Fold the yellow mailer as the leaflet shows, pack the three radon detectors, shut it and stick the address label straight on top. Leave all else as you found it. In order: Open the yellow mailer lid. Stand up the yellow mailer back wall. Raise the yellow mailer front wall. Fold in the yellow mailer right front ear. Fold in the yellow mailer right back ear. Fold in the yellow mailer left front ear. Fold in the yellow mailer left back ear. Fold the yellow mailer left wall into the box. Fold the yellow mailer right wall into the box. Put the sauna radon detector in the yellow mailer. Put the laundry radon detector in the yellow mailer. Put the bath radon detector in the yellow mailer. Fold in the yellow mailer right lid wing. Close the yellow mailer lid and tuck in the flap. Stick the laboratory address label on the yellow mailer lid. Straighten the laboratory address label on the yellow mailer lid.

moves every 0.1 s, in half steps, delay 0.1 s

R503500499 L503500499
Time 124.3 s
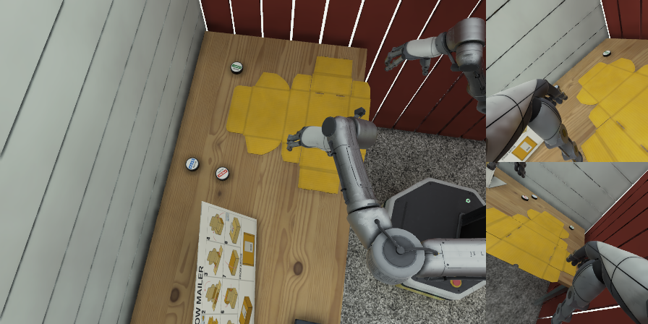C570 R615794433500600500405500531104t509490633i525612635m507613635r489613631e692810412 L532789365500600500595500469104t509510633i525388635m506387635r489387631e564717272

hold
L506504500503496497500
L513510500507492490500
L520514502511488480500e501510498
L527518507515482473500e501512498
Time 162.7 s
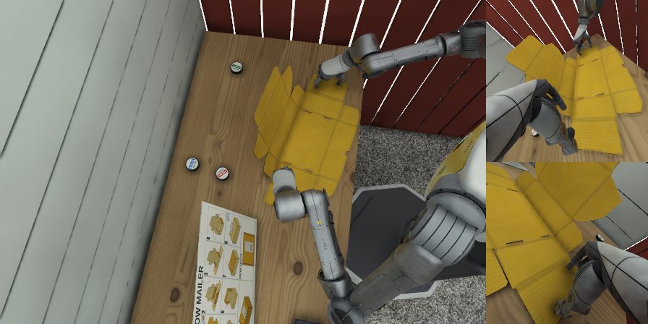C570 R557840448500600500400500493046t511507633i517593634m506547580r489544572e669779450 L512811337500600500511500401024t515478622i517421623m507453580r489457572e553798245

Rt501506500
hold
Ri500494500
R506524500e503498497
Re500492494 Le509490499
R508524501e500490487 Le515482499
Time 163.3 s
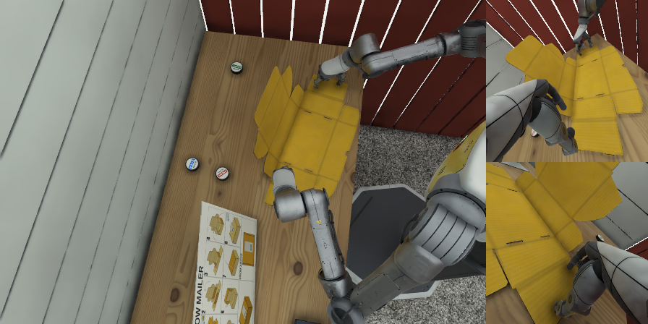C570 R557840448500600500400500493047t511507633i516592634m506547580r489544572e668778450 L512811337500600500511500401024t515478622i517421623m507453580r489457572e554797245

Re499488483 Le520476498
Rt501507501i500495501e499486483 Le520472498
Re497486482 Le518472497
R508522501e499490485 Le515478499
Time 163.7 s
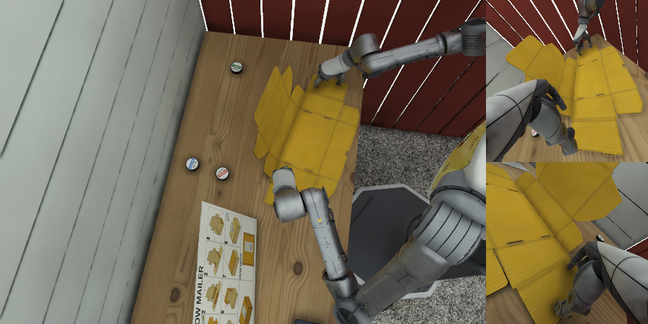C570 R557840448500600500400500493046t511507633i516592635m506547580r489544572e668774448 L512811337500600500511500401024t515478622i517421623m507453580r489457572e557791245

Ri501496500e500494487
hold
Rt501506500
hold
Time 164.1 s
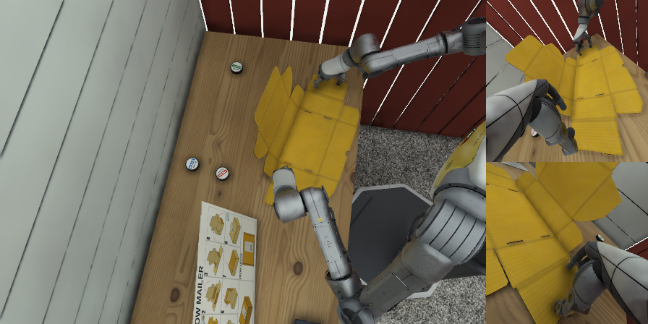C570 R557840448500600500400500493046t512508634i516593634m506547580r489544572e667772448 L513811337500600500511500401024t515478622i517421623m507453580r489457572e559789245

hold
L501474504t500501500i500498500
Rt501505500 L501454509t500502500
L505464525t499505501i499495501
Ri500496500 L510492541498502499500t500502500i500499500
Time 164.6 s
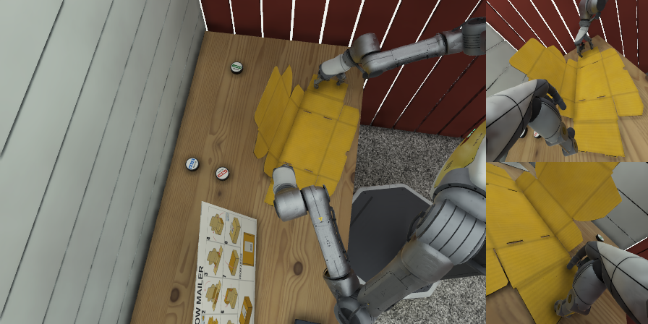C570 R557840448500600500400500493046t512508633i517593634m506547580r489544572e667772448 L513805338500600500511500401026t515479622i517420623m507453580r489457572e555789247

L511516556t499504502i499496502
L513528563500504500500i500498502
L515532566500504500500t498507505i500494505
R507516498t501504499i500496498 L515532566t499502501i500499501
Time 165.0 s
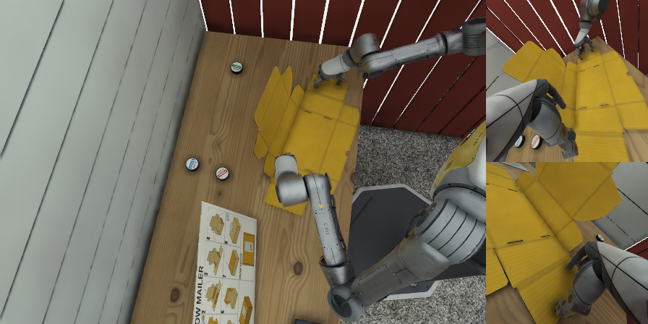C570 R557840448500600500400500493046t512508633i516593634m506547580r489544572e667772448 L515809350500600499509499400033t514483625i516415626m507453580r489457572e553792257

R507490492498498499500t500506500i500495500r500500499 L514532568498502499500t499504502i500496503e504518558
R509462478497498501500t501514500i501487500m500500497r500500497 L515532566t500501501i500499501
R513456445494494504500t501522497i502479497m500500496r500500497 L517530564499504502500t499504504i500496504
R520474410490490505500t501522496i502479496r500500497 L518530562t499502503i500500501
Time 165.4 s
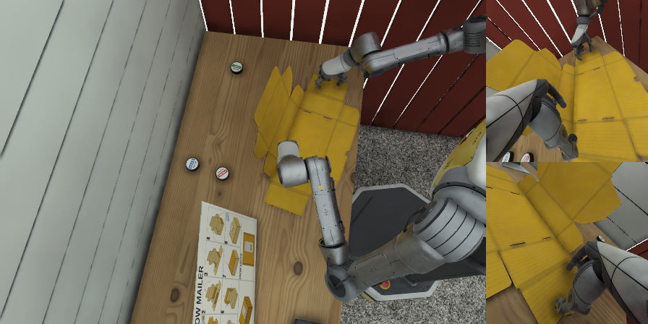C570 R558836445500600499400500492031t513518633i517584634m506547578r489544570e670771448 L518816364501600498508497400039t513487628i516411629m507453580r489457572e553795269

R524492392487488506500t499489497i499510497m500500503r500500502 L516532562500502500500t499503503i500497503
R522498392486488506500t498484497i498515496 L513532563500502500500t500500501i500500501
R524500392486488506500t498486497 L513538563500504500500t499503503i500496504
R525498390488488505500t500498495i499500495 L515548559t500501500i500499501
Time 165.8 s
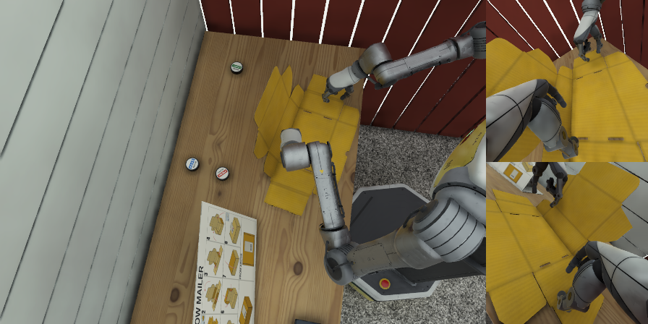C570 R563834423496599490402494483033t513516629i517585628m506547580r489544571e676776443 L521822377501600497505497400043t512490631i516409632m507453580r489457572e553796280

R525498390488488505500t501503495i500497496 L512564542t499504502i500496502
R522498392486488506500t501503496i500496497 L508574521t499506501i500494501
R522500392486488506500 L502566507t499507501i501493501
R524502392488488505500t500502499i500497500 L500548500
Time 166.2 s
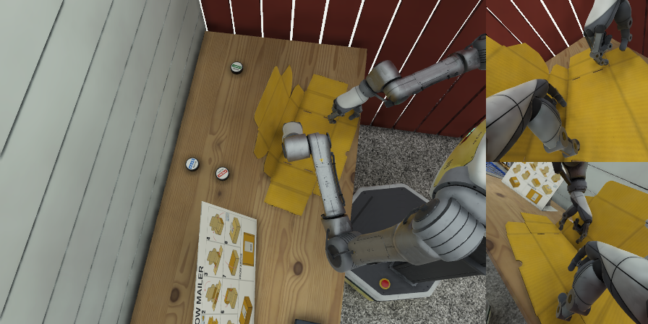C570 R567833400493598481404489476030t514518623i516582624m506547580r489544571e680782435 L522835385501600496504496400052t511496634i516402635m507453580r489457572e556797284

R523512396488488505500t500503499 L501532496e515506500
R519526407488488505500i500498500 L501524496
R510544442491492503500t500501500i500498499 L501524496i500499500
R502554480t500505500i501492498m500500498r500500498 L501530496
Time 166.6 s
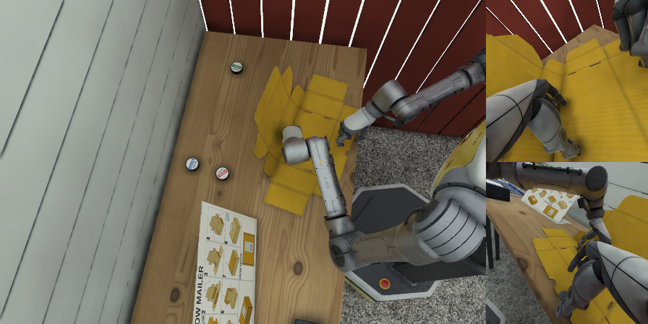C570 R572836380492596473406483469026t515520622i517579624m506547580r489544571e682787428 L522840386500600499504499400056t511499634i516400635m507453580r489457572e558798284

R499538497t500501500i500501500m500501500r500499500 L501530496i500498501
R499516502t500502500i500499500r500500501 L499528496492500499500
Ri499504501m500500501
Li500496500
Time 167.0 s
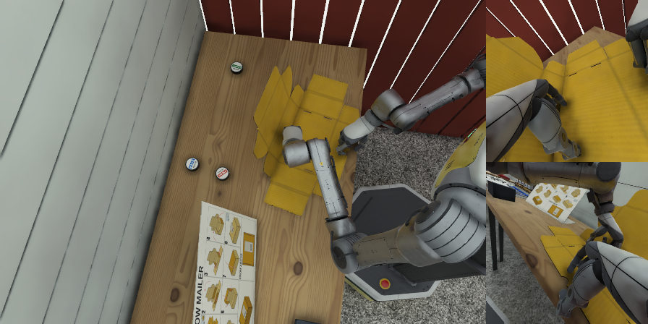C570 R572843379492595471407483469023t515523622i517577623m506547580r489543571e681788426 L522840386500600501504501400056t510500633i516402636m507453580r489457572e558798283

Lt500498501i500495500
hold
R497502503t500499500 Li500494499
R494502504 L499530496t500499500i500493499
Lt500494500i500501500m500500499r500500499
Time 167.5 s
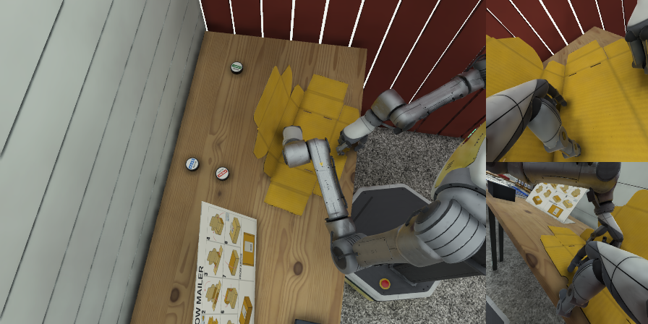C570 R572843379492596472407483469024t515523622i517579624m506547580r489544572e681788427 L522840386500600501504501400055t510499634i516402636m507453580r489457572e558798283

Lt501488501i501509501m500500497r500500497
R499502502 Lt501487501i501510501m500500496r500500497
Lt500490500i500506500r500500497
R497502503 Lt500495500i500503500m500500497r500500497
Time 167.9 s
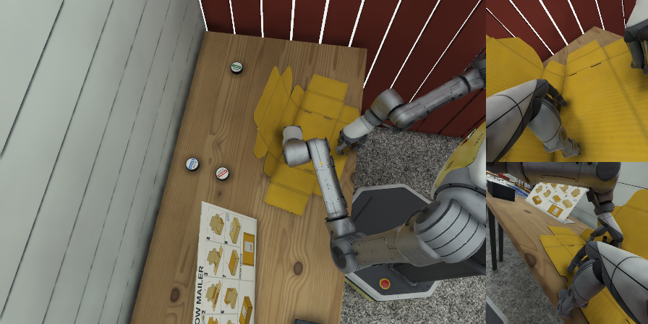C570 R571843379492595471407483469024t515522622i517579624m506547580r489544572e681788427 L522840386500600501504501400052t511497634i516403636m507453576r489457568e558798284

R491504503 Lt500497500i500501500m500500497r500500497
R484506505 Lt500498500i500500501r500499498
R484504505 Lt500499500i500499500
R483504507 Lm500500501r500500501
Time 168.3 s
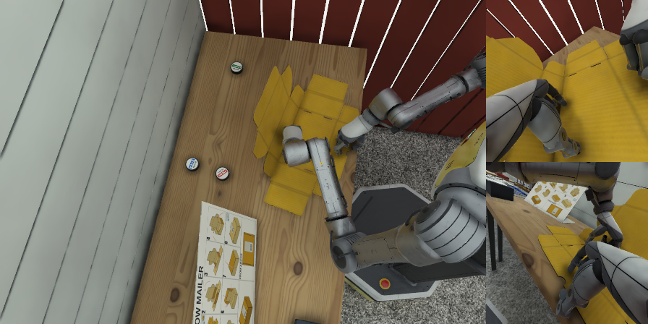C570 R569843380492596472406483469024t515523622i517579624m506547580r489544572e679788427 L522840386500600501504501400053t511497634i516403636m507453573r489456565e558798283

R483504507 Lm500500503r500500502
R484504505t500500501 Lt500501500i501498500r500500503
Rt500502501 Lm500500503
Rt501504501
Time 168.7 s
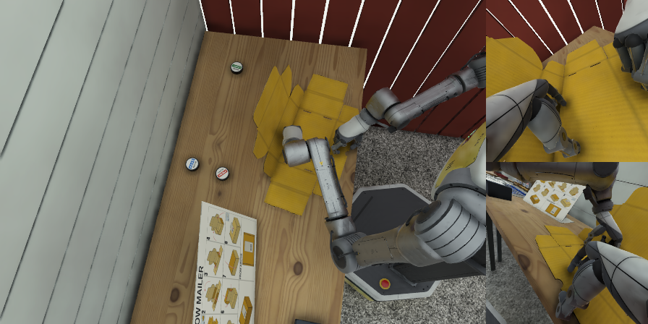C570 R568843380492596471406483469028t514519622i517579624m506547580r489544572e677788427 L522840386499600500504500400052t511496634i516402635m507453577r489456568e558798284

Rt501506501 Lr500501501
Lm500500501
R491504508t501507500 Li500498501r500500501
R489500509t501508500 Lm500500501
R486494510 Lr500500501
R486486510t502509500
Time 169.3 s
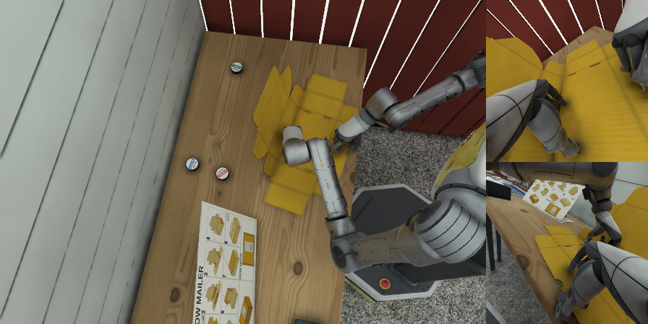C570 R567842381493596472406484470028t514518623i517579624m506547580r489544572e677788428 L522840386499600500504500400052t511496634i515402636m507453579r489456570e558798284

R485478508t502511499
R481472507t502512498
R477468507t502514497
R472462510t503515496
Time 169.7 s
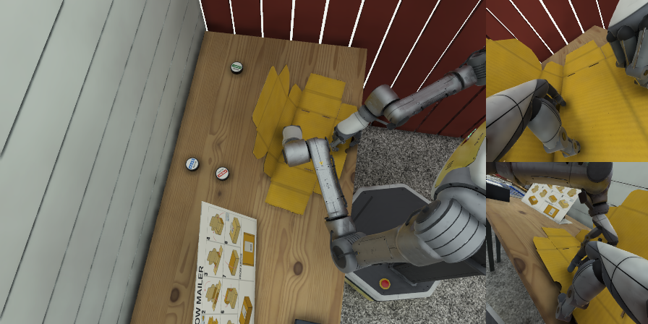C570 R566838382492596471406484470030t514516624i517579624m506547580r489544572e675786430 L522840386499600500504500400052t511495634i513401635m507453579r489457570e558798284

R467458510t503517496
R463458511t502510497
R467466512t499496501
R463470516t499492502
